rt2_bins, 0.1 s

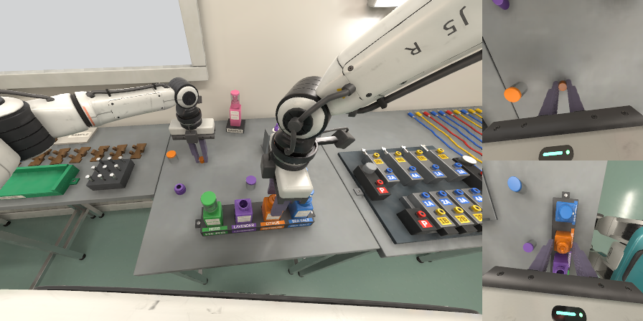R 334 -72 109, 0 0 -100, -100 -6 0, 47. L 542 168 15, 0 0 -100, 9 -100 0, 20. Base. Camera 147 3 485, 64 3 -77, 4 -100 0

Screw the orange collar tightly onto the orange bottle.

0 128 128 137 128 128 128 162 128 128 128 128 128 128 240 128 128 128
